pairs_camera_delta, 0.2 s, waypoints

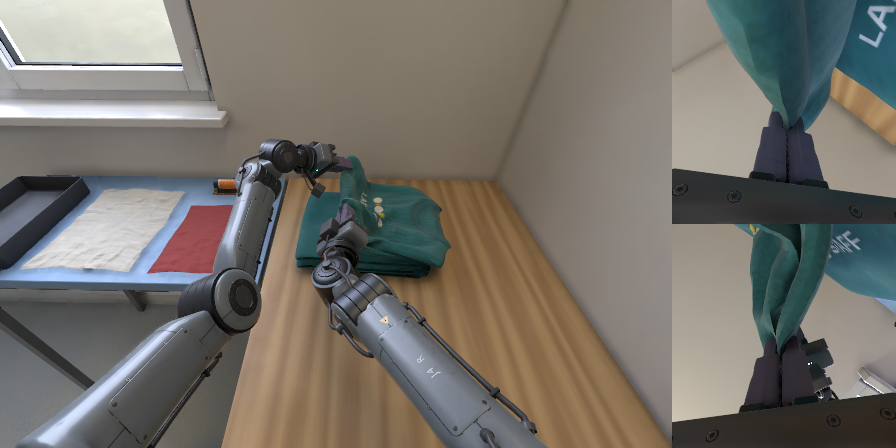R 21 -24 676, 10 -59 80, -71 53 47, 7. L 26 -156 820, 73 -2 68, -64 30 70, 6. Base. Head 36 41. Camera 593, 0 -75 -66

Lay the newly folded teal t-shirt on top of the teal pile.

R: position x=+0 y=+0 z=+0 rotation rx=+0.0 ry=+0.1 rz=-0.1 grip=-2 | L: position x=+0 y=+0 z=+0 rotation rx=+0.0 ry=+0.0 rz=-0.1 grip=-2 | base forward=-4 left=+5 turn_left=+0.3 | head pan=-0.1 tilt=+0.1
